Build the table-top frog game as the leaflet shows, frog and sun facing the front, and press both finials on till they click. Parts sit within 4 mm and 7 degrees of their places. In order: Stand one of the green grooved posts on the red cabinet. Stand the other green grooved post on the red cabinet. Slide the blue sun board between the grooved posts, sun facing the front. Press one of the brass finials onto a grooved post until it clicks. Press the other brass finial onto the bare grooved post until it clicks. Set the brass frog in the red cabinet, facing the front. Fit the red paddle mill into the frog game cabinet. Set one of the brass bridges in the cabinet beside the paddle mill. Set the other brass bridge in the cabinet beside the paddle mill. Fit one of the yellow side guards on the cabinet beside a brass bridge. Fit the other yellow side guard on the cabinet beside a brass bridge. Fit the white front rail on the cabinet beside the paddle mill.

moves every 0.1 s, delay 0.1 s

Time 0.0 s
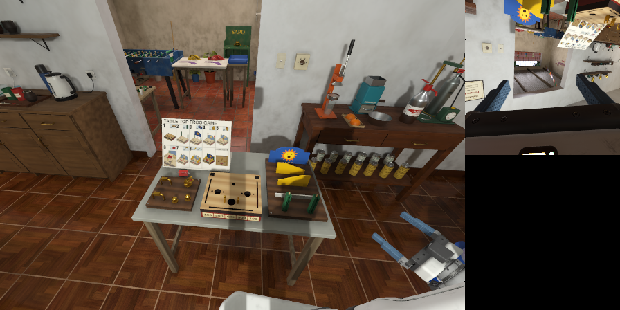C538 R617625323458507590412521457110e602537264

hold
B500500505
B500500518
B500500537
R499500501 B500500556
B500500573
R499500501 B500500585
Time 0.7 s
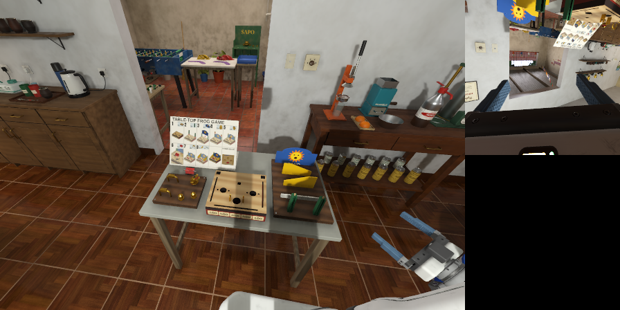C538 R617625323458507590412521457110e602537264

B500500591
B499500590
B499499581
B500501568
B501501551
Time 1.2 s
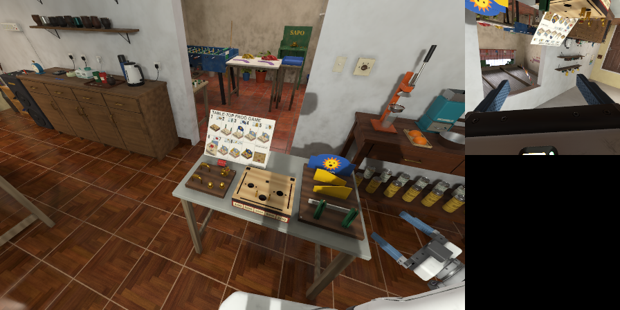C538 R616625323458507590412521457110e602537265

R500500500 B502500530
R502500497 B509500510
R501500500 B520500494
B531500479
B539499464
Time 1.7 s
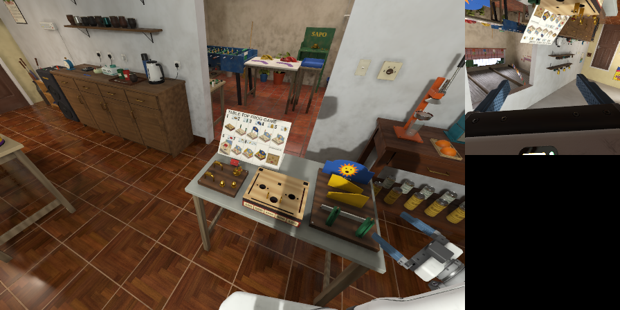C538 R617625323458507590412522457110e603537265

R501500499 B543498453
B544497449
B542497451
B536497458
B526497467
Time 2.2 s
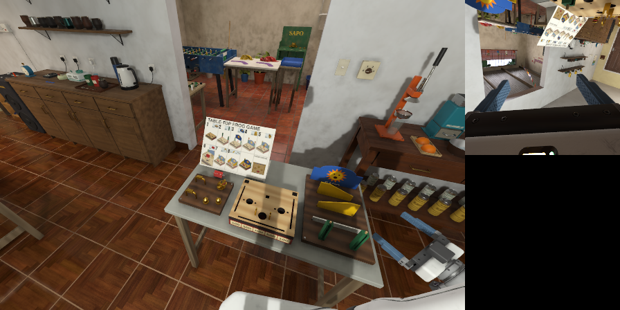C539 R617625322458507590412521457110e602537264

B513496481
R500500499
R499500499
hold
hold
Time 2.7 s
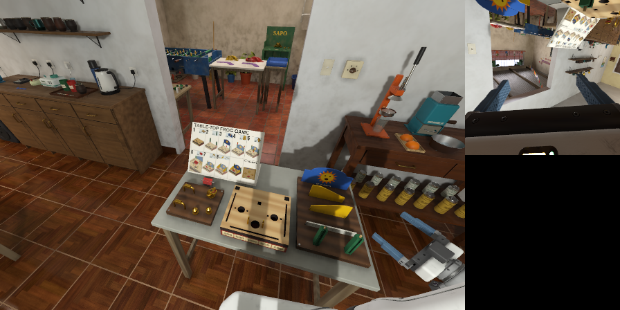C538 R617625323458507590412522457110e603537265

hold
R500499499
hold
hold
R494498502498497501460 B500500500
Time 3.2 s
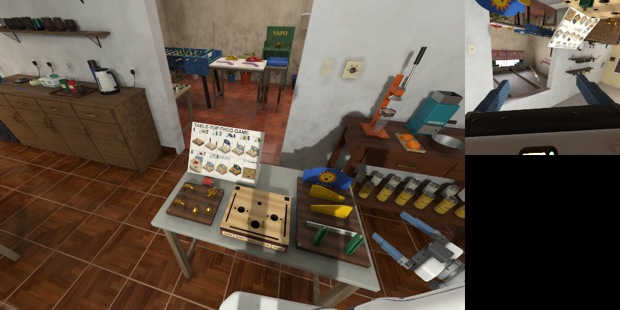C538 R617625322458507590412521457110e602537264

R487497503495494502460
R479499505491492503460
R473501505489489504460
R470503504488487504460
R470505503487487504463
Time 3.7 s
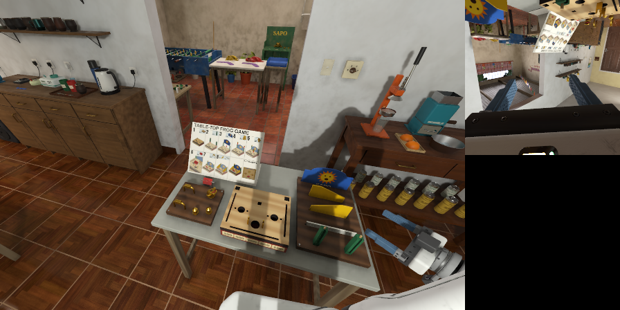C538 R607625325444517581419510442082e597533267

R471506501486488503500
R472506499486488502500
R473507497485488501500
R474507496485488500500
R475507494485488499500
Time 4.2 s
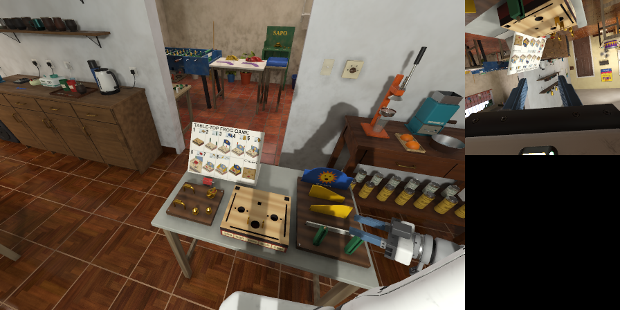C538 R591629324427533559434488425050e589530272

R477507493485488498500
R479507492485489497500
R480507491485489496500
R482508490485489495500
R485507490486489494500
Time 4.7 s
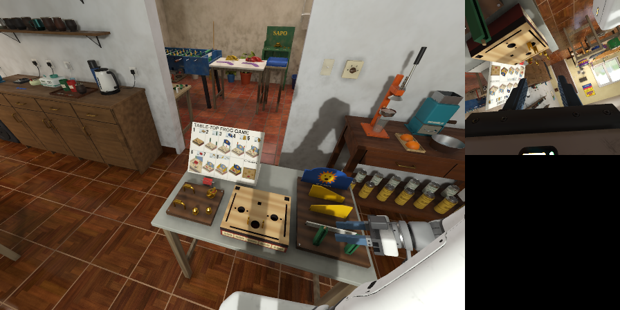C538 R579633320419550530450469419050e581527276

R487507490486490493500
R489507489486490492500
R491507489487490491500
R493506490488491490500
R495506491488491488500
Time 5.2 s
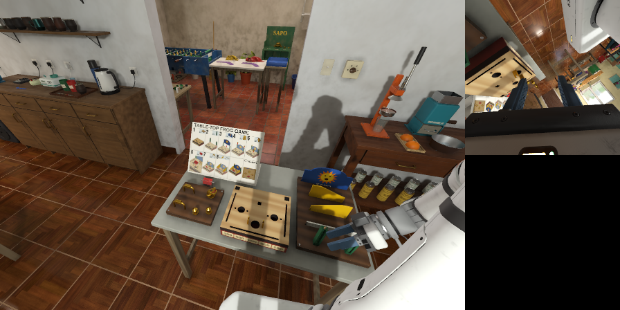C538 R573637314425566500460454421050e573524279

R497506492489491487500
R500505494490491487500
R502504494491491486500
R504504497493491485500
R505503499494492484500
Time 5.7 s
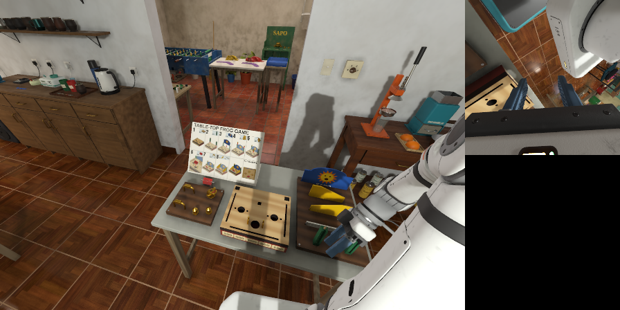C538 R572640311446580474461449423050e565522280

R506502502495492484500
R507502504497492483500
R508502507499492483500
R508501510500492483500
R508500514502492483500
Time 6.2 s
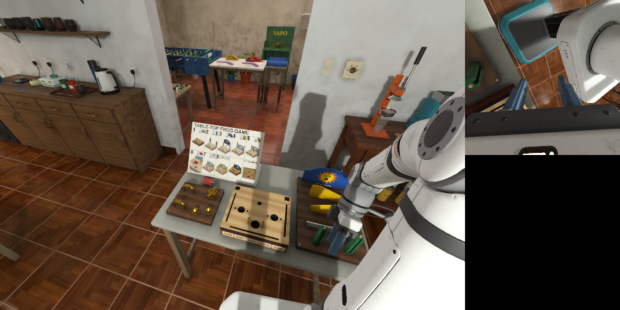C538 R576641313478590463458457420050e557521279

R507500517504491484500
R505500519506491484500
R504500522507492485500
R502500526508492486500
R501502528510491487500
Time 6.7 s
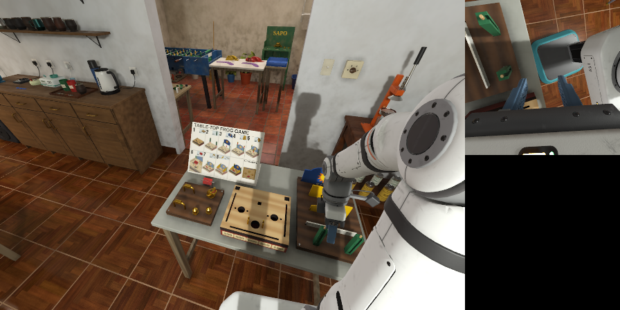C538 R579641324512595471461477411050e551520278

R500507527511491488500
R499511524510492490500
R501516517507495494500
R503518509505497498500
R503512503
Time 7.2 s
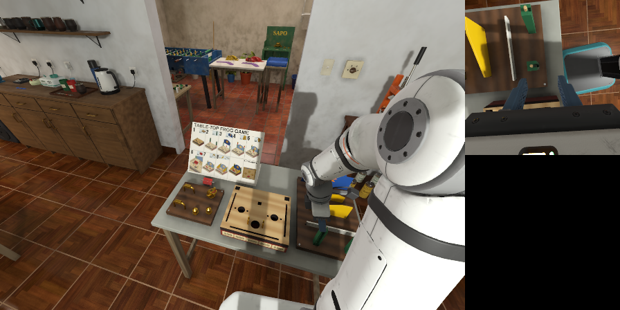C539 R580647336531594489472498404050e549521282

R501504500
hold
hold
R500499500500500499500
hold
Re499503496
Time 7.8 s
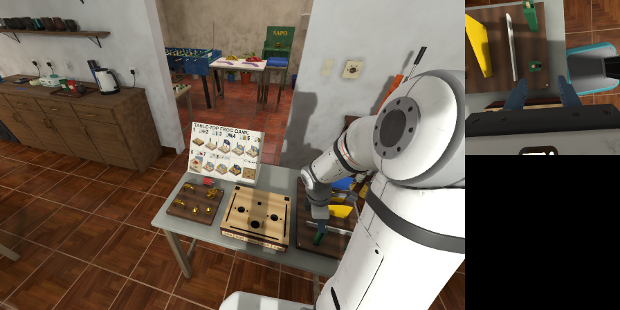C538 R580649336532594491472500404050e549521284

hold
Re499507491
Re498510488
Re498512487
Re497512486
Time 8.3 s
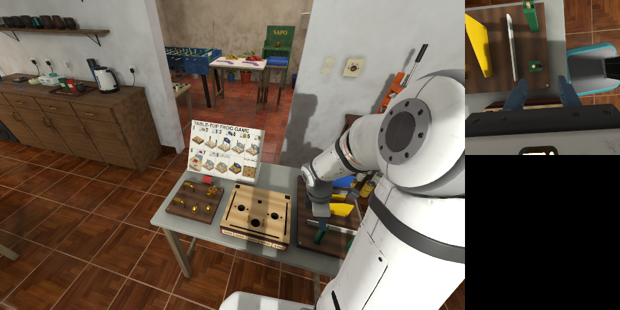C538 R580645336532594491472500404050e549520280

R500499500e497514486
Re497516484
Re497517484
Re497518485
Re497518486
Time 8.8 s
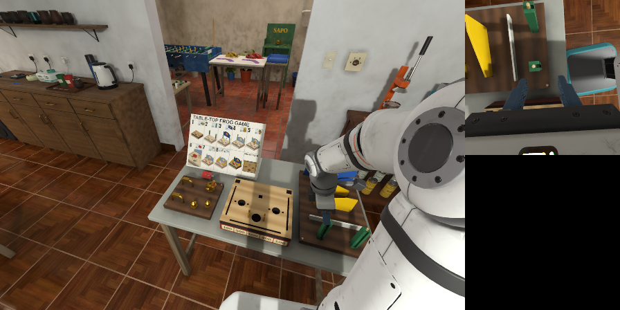C538 R580635336532594491472500404050e547519272

Re497518486
Re497519487
Re498519487
Re498519488
Re498519489
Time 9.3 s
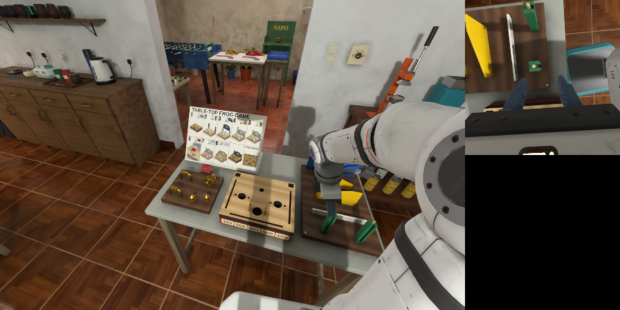C538 R580624336532594491472500404050e545518265

Re498519489
R500500499e498519490
Re498516492
R500501500e499513495
Re499510496
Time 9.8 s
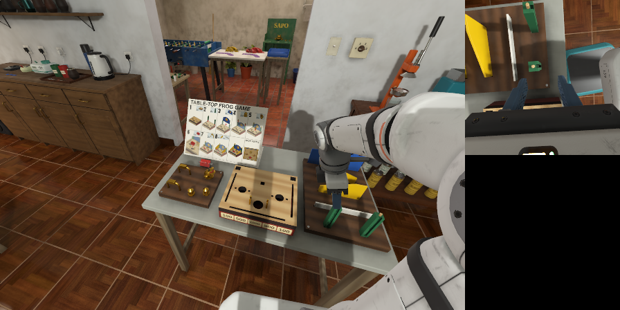C538 R580613336532594491472500404050e544517259

hold
Re500505498
hold
hold
hold
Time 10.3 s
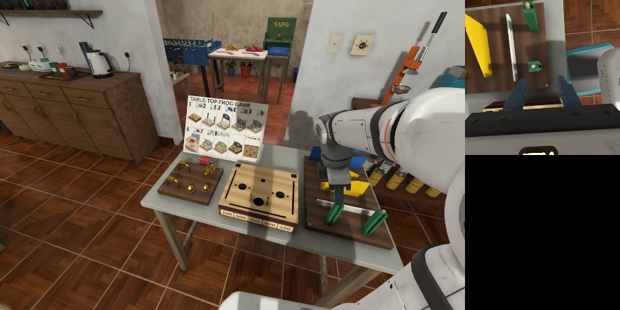C538 R580610336532594491472500404050e544517258

hold
R506509504
R512519507499499500500
R516529508
R516534505
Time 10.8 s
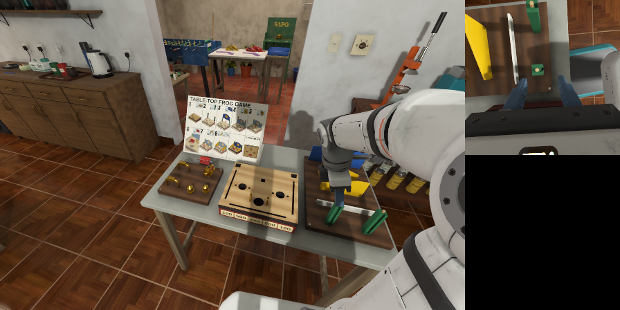C539 R584615338532594490473499404050e545517262

R515536500
R512534498
R509525497
R505515498500500500460
R503507499500500500460
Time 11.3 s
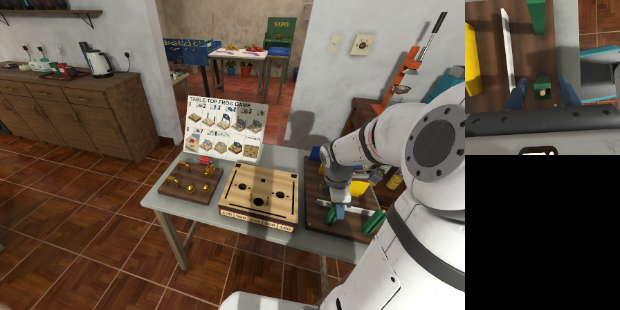C538 R590632338532594490473499404050e549519274

R501503500500500500460
R500501500500500500463
R500500500
hold
hold
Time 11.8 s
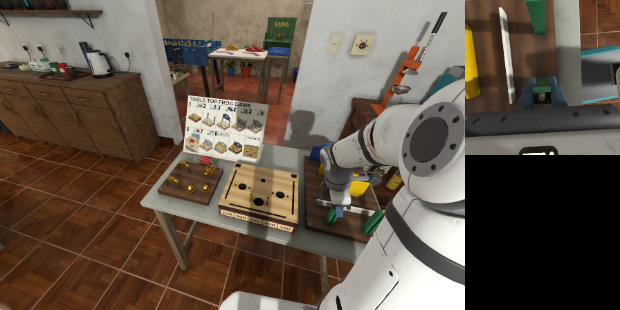C538 R591633338532594490473499404021e550519275

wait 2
R500495500
R500490500
R500485500
R499481501
R493475505500497500500
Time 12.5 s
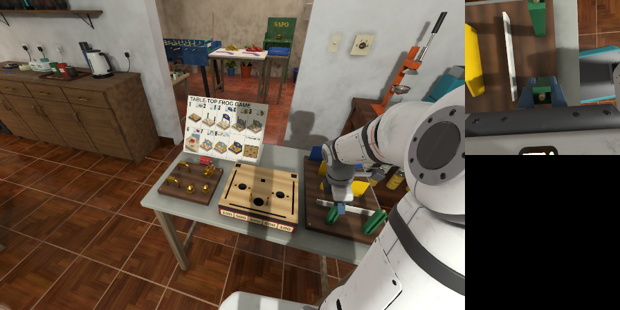C538 R591629338532594490473499404021e549519273

R487470511500492500500
R479470517500487500500
R474472522500483500500
R470476526500481500500
R468480527500481501500
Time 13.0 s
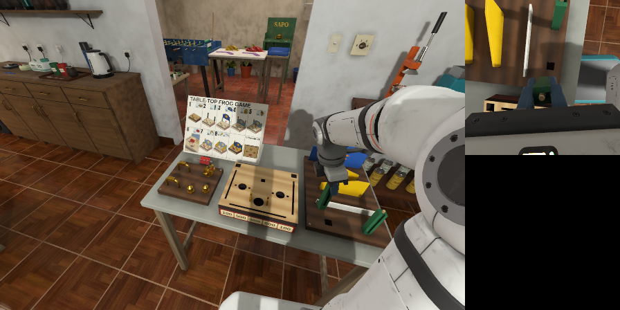C538 R581613347534594497495499400021e546518266

R467483527500481501500
R467485528501481501500
R466487529501481500500
R465489529500481500500
R464491529500481501500
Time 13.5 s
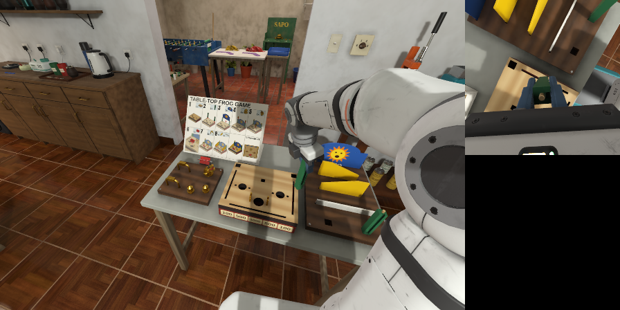C538 R562605363532594510531499405021e544518268

R464493529500481501500
R464496529500481501500
R464498529501480501500
R463499529501480500500
R463501529500481500500
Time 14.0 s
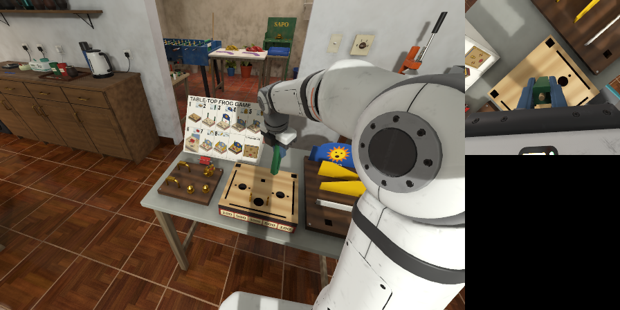C538 R542602379526594520563499422021e541519277

R463504529500481501500
R464506529500481501500
R464507528501481501500
R464511528501481500500
R466514526501481500500
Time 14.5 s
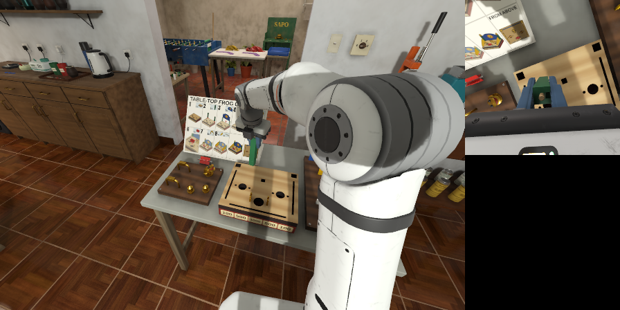C538 R522605395516595528587500450021e536523290

R469516523500483501500
R477517517500487501500
R485516511500492500500
R493510505
R498503502501499500500
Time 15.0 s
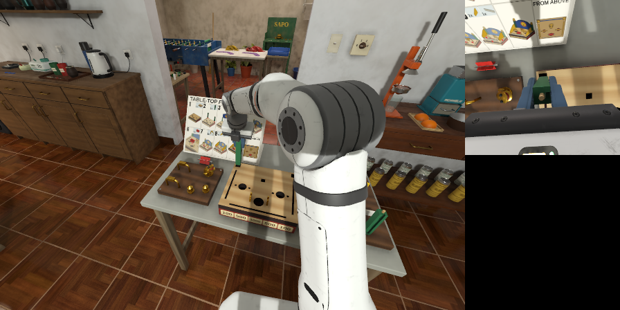C539 R509614404509595531596500472021e530529301

hold
hold
hold
R501500501
R502502502
R502504502
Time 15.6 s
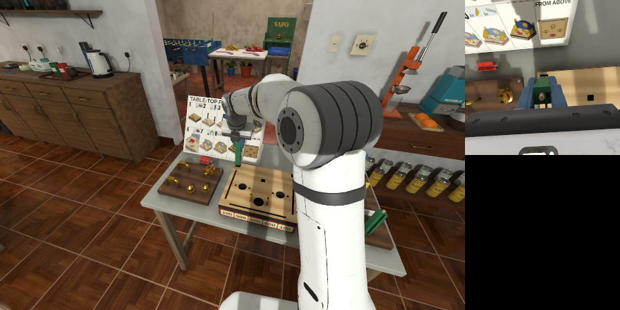C538 R509614405509594532596500473021e530529302

R501504501
R500504500
R500505500
R500505500
R500505500
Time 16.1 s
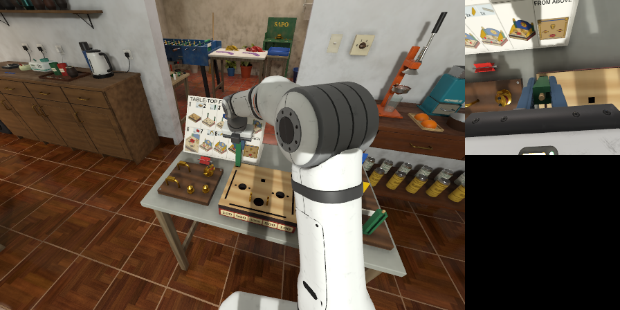C538 R510617406509594531596500473021e530530303

R500504499
R500504499
R500504500
R500505500499500500500
R500505500
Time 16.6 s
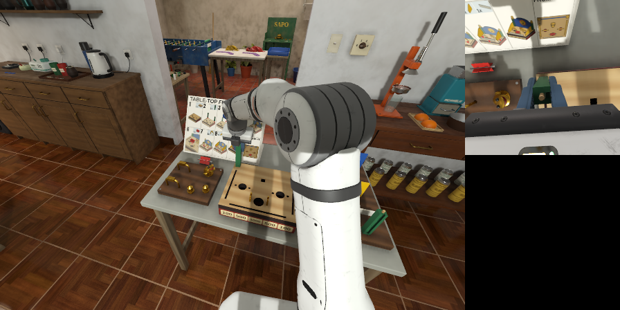C538 R510619406509594532596500473021e530530304

R500505499
R500505499
R500505499
R500505500
R500505499
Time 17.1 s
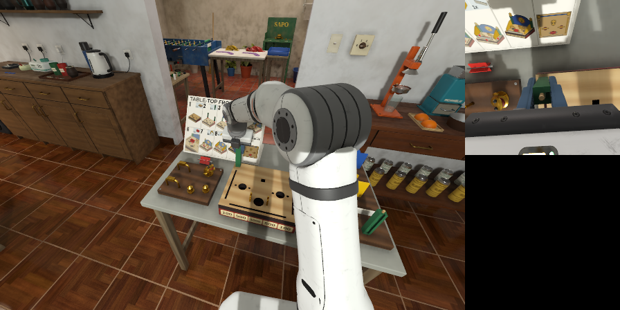C538 R510622405509595531596500472021e529531304

hold
hold
hold
R500500500499500500517
hold
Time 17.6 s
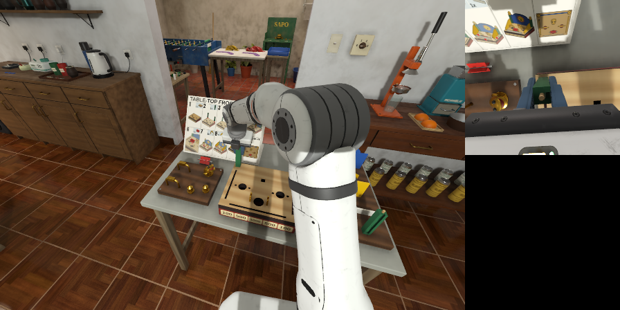C538 R510623405509594532596500472021e529531305

R500499500
R500498499
R500495498
R499492497
R499486496
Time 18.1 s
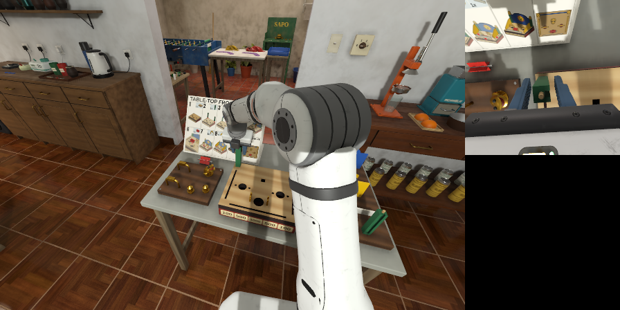C538 R510622405509595531596500472038e529531304

R498482494
R498478493
R499475491
R504472486
R512471480500500500512
